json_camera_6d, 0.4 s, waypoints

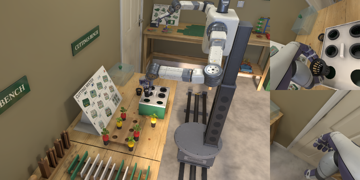R 251 -592 2016, -3 84 54, -97 -16 21, 65, tips 15 7 125, 21 87 125, 4 87 125, -12 88 122, -27 88 109. L 83 -2 1450, -3 84 54, 35 52 -78, 43, tips 15 -18 124, 23 -77 125, 7 -75 125, -10 -42 56, -22 -42 51. Base. Camera 1771, 2 -84 -54
{"right": {"position": [0.251, -0.592, 2.016], "rotation": [-0.260, 0.518, -0.815, -0.965, -0.161, 0.205], "gripper": 0.065, "thumb": [0.015, 0.007, 0.125], "index": [0.021, 0.087, 0.125], "middle": [0.004, 0.087, 0.125], "ring": [-0.012, 0.088, 0.122], "little": [-0.027, 0.088, 0.109]}, "left": {"position": [0.083, -0.002, 1.450], "rotation": [0.938, -0.165, 0.305, 0.346, 0.518, -0.782], "gripper": 0.043, "thumb": [0.015, -0.018, 0.124], "index": [0.023, -0.077, 0.125], "middle": [0.007, -0.075, 0.125], "ring": [-0.010, -0.042, 0.056], "little": [-0.022, -0.042, 0.051]}, "base": [0.000, 0.000, 0.000]}

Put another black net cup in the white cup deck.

{"right": {"position": [0.250, -0.591, 2.016], "rotation": [-0.260, 0.518, -0.815, -0.965, -0.160, 0.206], "gripper": 0.065, "thumb": [0.015, 0.007, 0.125], "index": [0.021, 0.087, 0.125], "middle": [0.004, 0.088, 0.125], "ring": [-0.012, 0.088, 0.122], "little": [-0.028, 0.090, 0.109]}, "left": {"position": [0.084, 0.017, 1.459], "rotation": [0.940, -0.163, 0.301, 0.341, 0.519, -0.784], "gripper": 0.028, "thumb": [0.016, -0.029, 0.123], "index": [0.023, -0.070, 0.124], "middle": [0.007, -0.069, 0.124], "ring": [-0.010, -0.042, 0.057], "little": [-0.021, -0.042, 0.051]}, "base": [0.000, 0.000, 0.000]}
